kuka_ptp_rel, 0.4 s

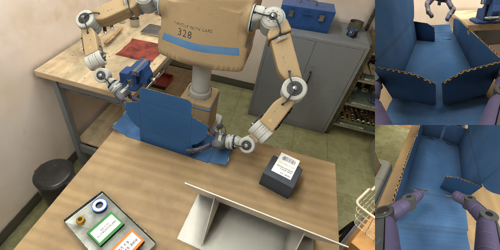R joints 52 60 -87 102 -26 19 114, 339 -174 79, 11 81 -57, 97 3 23, 44, tips 0 -30 146, 0 30 147. L joints 47 37 -93 66 -14 50 124, 358 96 45, -2 -97 -25, -100 2 1, 126, tips 0 88 137, 0 -86 138. Torso joints 652. Base. Camera 1158 334 887, -69 -24 -68, -36 93 4

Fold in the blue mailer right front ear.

R: PTP_REL {A1 0.56, A2 9.22, A3 -0.86, A4 10.59, A5 2.57, A6 0.11, A7 -25.77}
R: GRIP(44.4)
L: PTP_REL {A1 0.02, A2 -0.05, A3 -0.01, A4 -0.09, A5 -0.01, A6 0.05, A7 0.02}
